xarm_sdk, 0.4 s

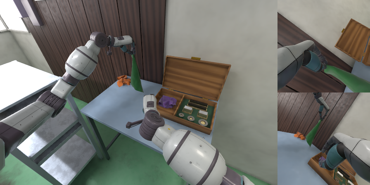R 710 57 1023, 51 24 -82, 75 34 57, 34, tips 21 31 153, 30 85 154, 6 85 154. L 969 320 1223, 58 -1 -81, -67 57 -48, 0, tips 19 -49 153, 31 -63 155, 6 -56 152. Base. Camera 239 -205 1554, 65 45 -61, 52 -85 -8
right.set_servo_cartesian([710.0, 57.0, 1022.9, 145.4, -0.4, 114.8])
right.set_gripper_position(243)
right.move_thumb(21.3, 30.7, 153.0)
right.move_index(29.6, 85.1, 154.2)
right.move_middle(6.0, 85.1, 154.2)
left.set_servo_cartesian([969.4, 320.3, 1223.0, -149.4, 18.9, -119.8])
left.set_gripper_position(0)
left.move_thumb(19.2, -49.3, 153.1)
left.move_index(30.6, -62.9, 155.0)
left.move_middle(6.3, -55.9, 152.0)
base.move(0.0, 0.0, 0.0)

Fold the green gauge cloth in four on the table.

right.set_gripper_position(244)
right.move_thumb(21.4, 30.8, 153.0)
left.set_servo_cartesian([955.8, 315.5, 1204.3, -150.3, 18.6, -120.1])
left.set_gripper_position(4)
left.move_thumb(26.2, -84.9, 137.2)
left.move_index(28.1, -37.3, 142.3)
left.move_middle(6.9, -49.2, 148.2)
base.move(-0.1, 0.0, 0.0)
